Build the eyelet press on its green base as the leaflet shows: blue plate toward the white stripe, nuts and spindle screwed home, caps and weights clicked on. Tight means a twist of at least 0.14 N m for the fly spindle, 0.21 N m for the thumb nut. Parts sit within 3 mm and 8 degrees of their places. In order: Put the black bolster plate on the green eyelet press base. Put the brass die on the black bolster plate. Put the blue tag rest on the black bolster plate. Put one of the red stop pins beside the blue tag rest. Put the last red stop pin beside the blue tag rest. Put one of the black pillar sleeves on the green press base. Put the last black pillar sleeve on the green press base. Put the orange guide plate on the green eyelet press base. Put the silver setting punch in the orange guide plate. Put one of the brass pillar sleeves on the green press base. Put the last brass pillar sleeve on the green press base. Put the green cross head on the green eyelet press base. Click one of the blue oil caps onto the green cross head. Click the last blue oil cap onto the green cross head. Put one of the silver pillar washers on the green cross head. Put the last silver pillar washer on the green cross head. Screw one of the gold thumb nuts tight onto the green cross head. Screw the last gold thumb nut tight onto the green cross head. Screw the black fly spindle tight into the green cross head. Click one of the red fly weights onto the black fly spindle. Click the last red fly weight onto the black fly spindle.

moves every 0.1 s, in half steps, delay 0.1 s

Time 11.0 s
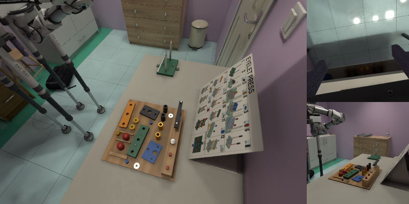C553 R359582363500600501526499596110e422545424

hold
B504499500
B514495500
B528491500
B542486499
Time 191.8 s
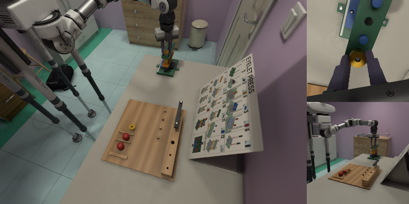C553 R513617422500600500598500520027e439556475

R500502500499590499500
R500502500499612499500
R500502500500614500500
R500502500501616499500
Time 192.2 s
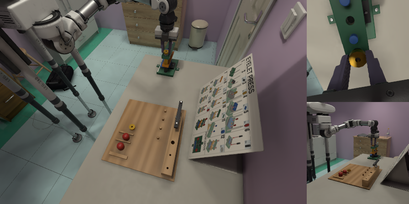C553 R513617422500600499592500461027e439559476

R500502500501616499500e506532505
R499502501500616500500
R499502501500614500500
R499502501500614500500
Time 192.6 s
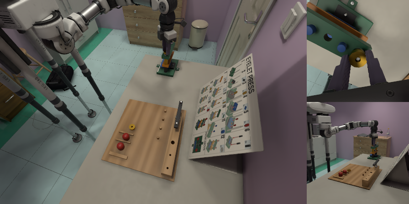C553 R513617422500600499534499406027e440564477

R499502501500614500500
R499502501500614500500
R499502501500616500500
R499502501500616500500
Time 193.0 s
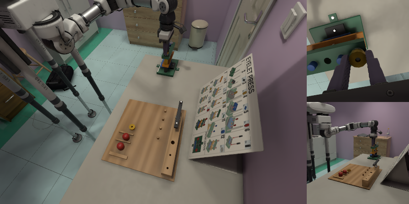C553 R513617422499600499456499410027e441568477

R499502501501614499500
R499502501501614499500
R500502503500614500500
R500502503500616500500
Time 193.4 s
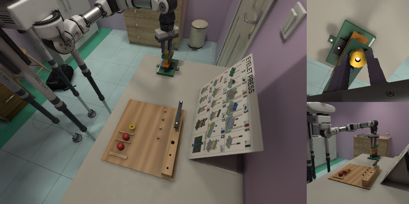C553 R513617422500600499405499470027e442571477

R500502503501616499500
R500502503501614499500
R500502503501614499500
R500502503501614499500e496492502
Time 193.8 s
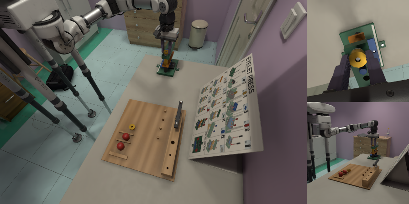C553 R513617422499600499413500549027e442573477

R500502503501616499500
R500502503501614499500
R500502503501614499500
R500502503501614499500
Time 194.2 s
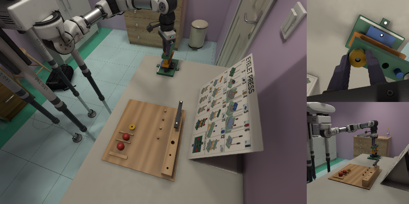C553 R513617422500600499475501597027e442573477

R500502503501608499500
R500502503500570500500
R500502503500528500500
hold
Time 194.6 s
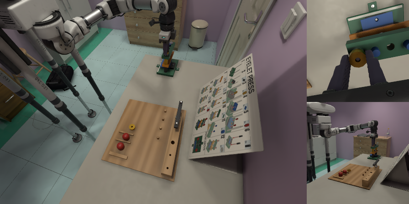C553 R513617422500600499535501594027e442575477

hold
R500502503500500500510
hold
hold
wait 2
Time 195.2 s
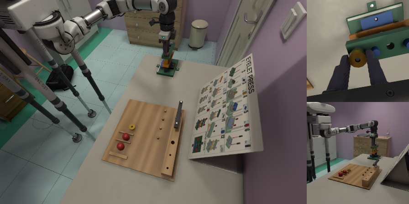C553 R512617422500600499536501593035e442575477

R500502500
R500502500500492500500
R500502500500454500500
R500502500500410500500
R500502500500386503500
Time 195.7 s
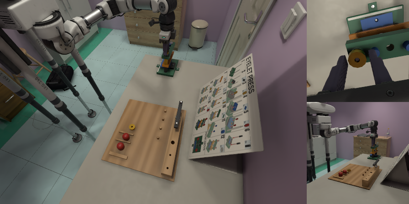C553 R513617422500600499524501597037e442574478

R500502500499380501500
R500500500500380500500
R499498499500380500500
R499498499499380501500
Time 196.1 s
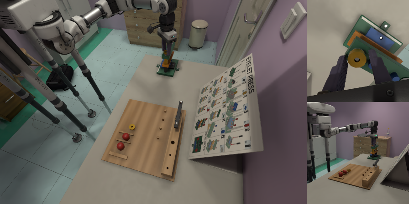C553 R513617422500600500445500584037e442572477

R500500500499382501500
R501500501500382500500
R500500500500382500500
R500498500500380500500
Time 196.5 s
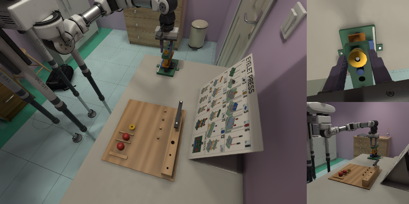C553 R513617422499600500401499514037e441568477

R500498500500380500500
R500500500499380499500
R500500500499382499500
R500500500499382501500
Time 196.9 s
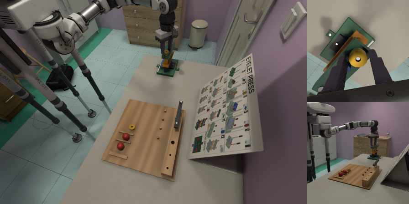C553 R513617422500600500424499435037e440564477

R500498500499382501500
R500500500500380500500
R500500500500380500500
R500500500500382500500
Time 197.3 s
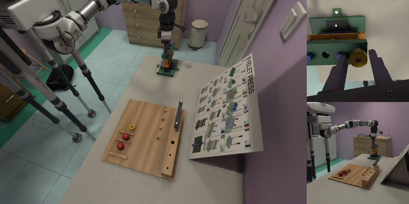C553 R513617422500600499498499400037e439559476

R500498500500382500500
R500498500500382500500e497486497
R500498500499382501500e500506503
R500502500499380501500
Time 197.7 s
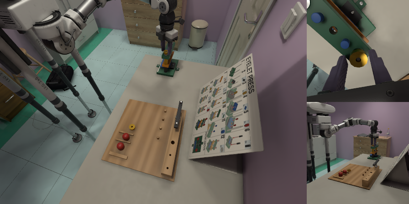C553 R513617422500600500573500432037e438554475

R500502500500380500500e500500500
R499498499500382500500e500504503
R500500500500390500479
R501500501500428500500
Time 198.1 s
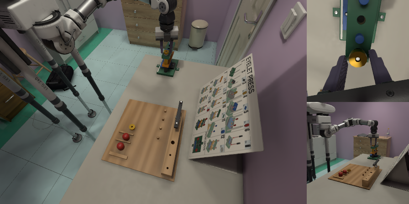C553 R512617422500600499600500510037e438555475

R500498500500470500500
hold
R500500500
hold
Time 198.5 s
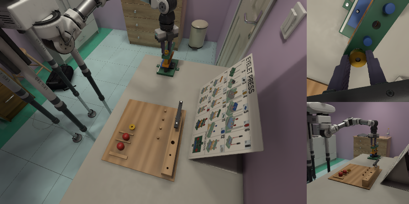C553 R512617422500600499591500541027e438553474

R500500500500508500500
R500500500500548500500
R500500500500592500500
R500500500500614500500
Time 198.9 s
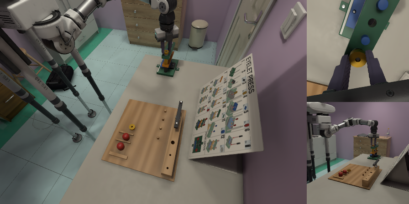C553 R513617422500600499598500520027e438554475

R500500500500620500500
R500500500500620500500
R500500500501620499500e504532507
R500500500501620499500
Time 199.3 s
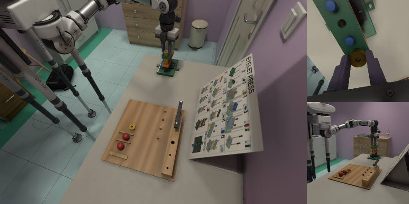C553 R513617422499600499580500440027e439559476

R500500500500620500500
R499500501500620500500
R499500501500620500500
R499500501500620500500
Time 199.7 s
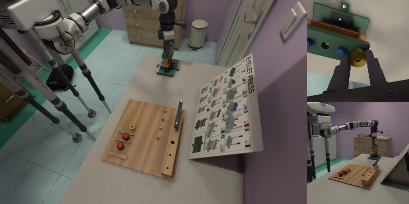C553 R513617422500600499508499400027e440565477

R499500501500620500500
R499500501500620500500
R499500501501620499500
R499500501501620499500
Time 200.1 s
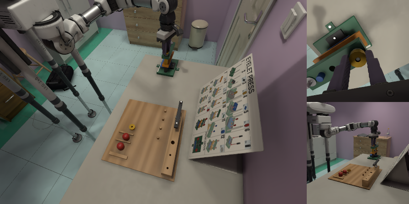C553 R513617422499600499430499429027e441568477

R499500501500620500500
R500500503500620500500
R500500503501620499500
R500500503501620499500
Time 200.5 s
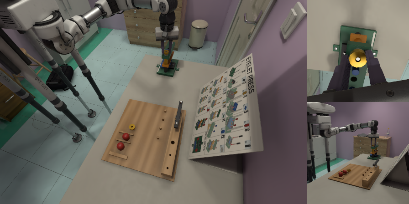C553 R513617422499600499400499506027e442571477

R500500503501620499500e500518503
R500500503501620499500e497504503
R500500503501620499500e496486502
R500500503501620499500
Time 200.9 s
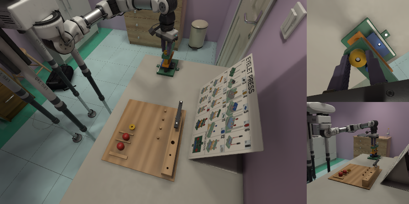C553 R512617422499600499439500579027e442574477

R500500503501620499500
R500500503500620500500
R501500501500612500500
R501500501501572499500
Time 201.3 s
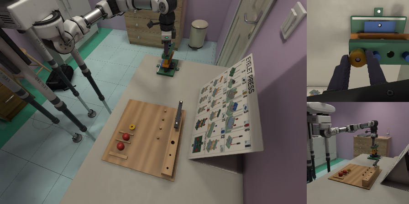C553 R512617422499600499519501598027e442573477

R501500501501530499500
hold
hold
R501500501500498500510
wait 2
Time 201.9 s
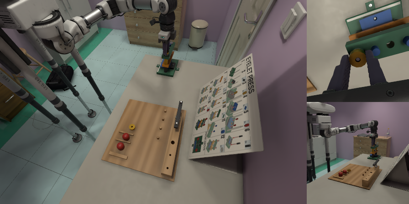C553 R512617422499600499541501591027e442574477

hold
hold
hold
R499500499500492500500
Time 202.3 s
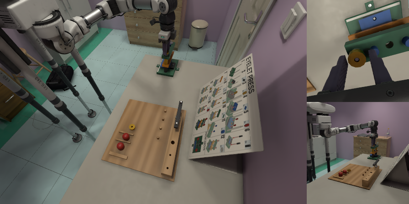C553 R513617422500600499540501592037e442574477

R500500500500454500500
R500500500500410500500
R500500500500386500500
R500500500500382500500
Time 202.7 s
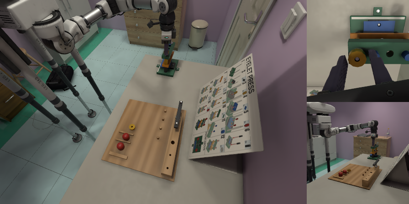C553 R513617422500600500499500600037e442573477

R500498500500382500500
R500498500499380501500
R500500500499380501500
R500500500500380500500
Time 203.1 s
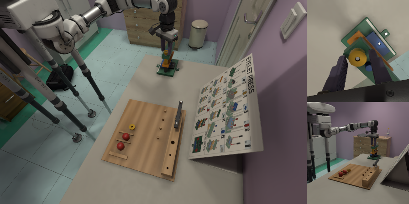C553 R513617422499600499425500566037e442570477

R500500500500382500500
R500500500499382499500
R500500500500382500500
R500500500500380500500
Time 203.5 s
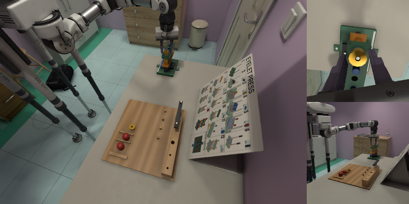C553 R513617422500600500401500488037e441567477

R500500500499380501500
R499500501499382501500
R500498500500382500500
R500498500500382500500
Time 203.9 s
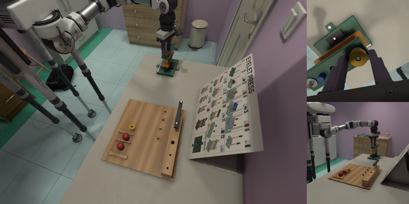C553 R512617422499600499443499418037e440562476

R500500500500380500500
R500500500500380500500
R500500500500382500500
R500500500500382500500
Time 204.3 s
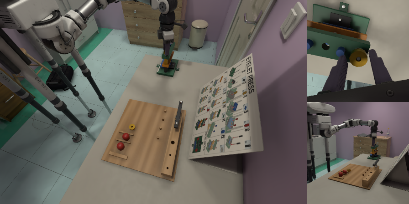C553 R513617422499600499525500403037e439557475

R500500500500382500500e497496500
R500498500500380500500e499504501
R500500500499380501500
R500500500500382500500e500506503
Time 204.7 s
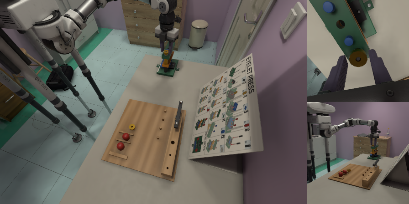C553 R513617422500600499589500454037e439555475

R500500497500382500500
R500502500500388500479
R501498501500428500500
R500498500500472500500
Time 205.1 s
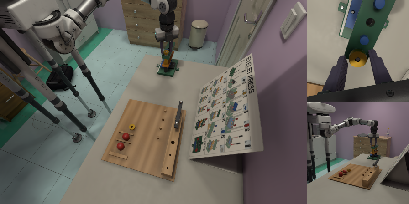C553 R513617422500600500595500532037e438553474

hold
hold
hold
R500500500500508500500
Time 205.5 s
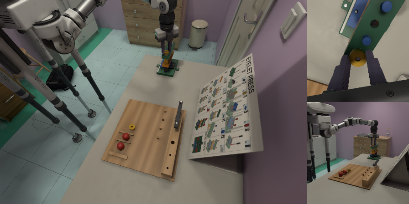C553 R512617422500600500593500536027e438552474

R500500500500546500500
R500500500500590500500
R500502500500614500500
R500502500500618500500e505534510
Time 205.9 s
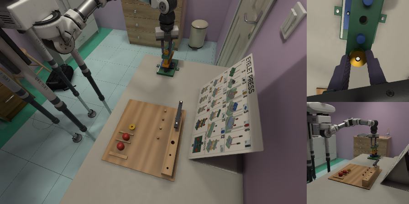C553 R513617422500600499600500495027e438554475

R500500500500618500500
R500500500500618500500
R500500500500620500500
R500500500500620500500
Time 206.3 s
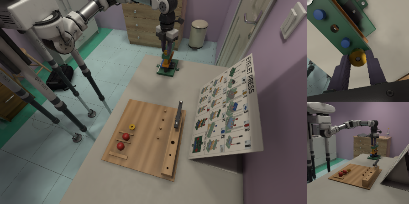C553 R513617422499600499563500422027e440560476

R499500501499618499500
R499502501500618497500
R499502501501618499500
R499502501500620500500
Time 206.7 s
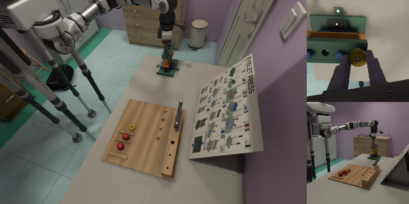C553 R513617422500600499484499401027e440565477

R499502501501620501500
R499502501500618500500e503522503
R499502501500618500500
R500502503501618499500
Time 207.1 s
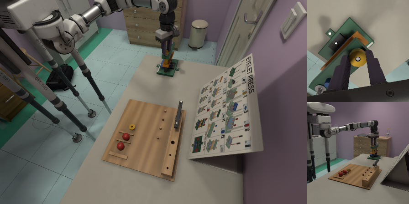C553 R513617422500600499415499447027e441569477

R500502503501620499500
R500502503501620499500
R500502503501618499500
R500500503501618499500
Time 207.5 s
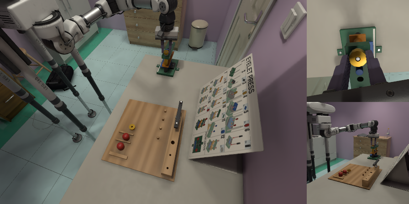C553 R513617422499600499404500528027e442572477

R500500503501620499500
R500500503501620499500e496490502
R500500503501618499500
R500500503501618499500
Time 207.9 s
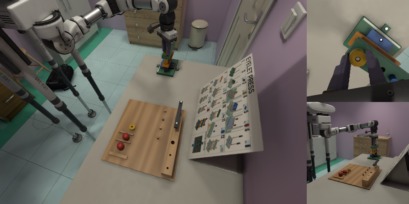C553 R512617422499600499457501591027e442573477

R500500503501618499500
R501500501501612499500
R501500501501572499500
R501500501501530499500
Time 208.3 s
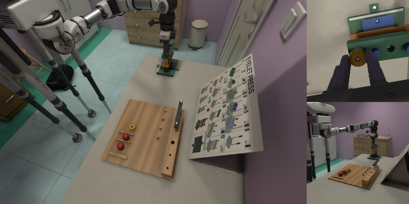C553 R512617422499600499535501594027e442574477

hold
hold
R501500501501498499510
hold
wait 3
